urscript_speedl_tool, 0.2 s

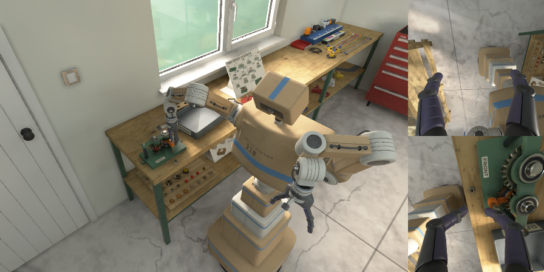R -169 987 1080, 0 100 0, -52 0 85, 32, tips 0 -25 146, 0 24 146. L 301 784 481, 0 100 0, -68 0 73, 126, tips 0 75 146, 0 -74 147. Base. Camera 1151, 0 66 75, 100 0 0

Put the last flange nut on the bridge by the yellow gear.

speedl(in_tool([0.015, -0.028, 0.120, -0.02, -0.01, -1.18]), a=5) # right
rq_move(191) # right
set_thumb([0.000, 0.000, 0.000]) # right
set_index([0.000, 0.000, 0.000]) # right
speedl(in_tool([0.000, 0.000, 0.000, 0.00, 0.00, 0.00]), a=5) # left
rq_move(0) # left
set_thumb([0.000, 0.000, 0.000]) # left
set_index([0.000, 0.000, 0.000]) # left
set_base([0.000, 0.000, 0.00])
